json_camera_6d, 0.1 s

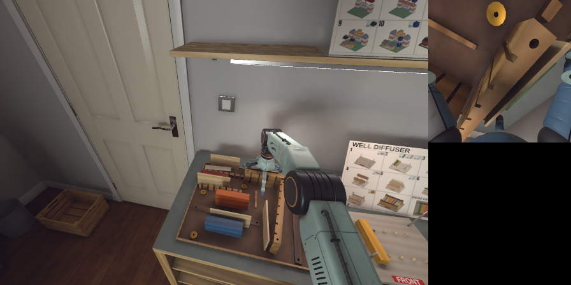R 240 178 871, 0 80 61, 21 -59 78, 142, tips 0 -112 126, 94 54 130, -94 54 130. Base. Camera 1573, 0 -80 -60
{"arm": {"position": [0.240, 0.178, 0.871], "rotation": [-0.978, -0.125, 0.164, 0.206, -0.592, 0.779], "gripper": 0.142, "thumb": [0.000, -0.112, 0.126], "index": [0.094, 0.054, 0.130], "middle": [-0.094, 0.054, 0.130]}, "base": [0.000, 0.000, 0.000]}

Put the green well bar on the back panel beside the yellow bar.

{"arm": {"position": [0.240, 0.183, 0.875], "rotation": [-0.978, -0.125, 0.164, 0.206, -0.593, 0.779], "gripper": 0.142, "thumb": [0.000, -0.112, 0.126], "index": [0.094, 0.054, 0.130], "middle": [-0.094, 0.054, 0.130]}, "base": [0.000, 0.000, 0.000]}
